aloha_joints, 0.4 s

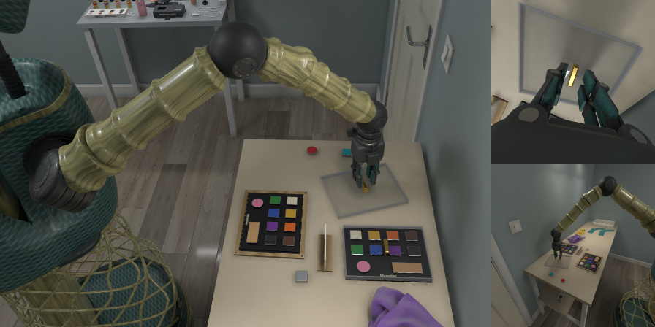R joints 127 17 1 84 -17 -44 106, 843 -391 64, 0 -1 -100, 96 -29 0, 30. Torso joints 578. Base. Camera 132 -1164 1136, 29 66 -69, 88 -47 -9
[2.224, 0.294, 0.018, 1.464, -0.289, -0.764, 1.848, 0.27, 0.578, 0.000, 0.000, 0.000]

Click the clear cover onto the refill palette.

[2.207, 0.294, 0.018, 1.462, -0.287, -0.749, 1.846, 0.23, 0.578, 0.000, 0.000, 0.000]
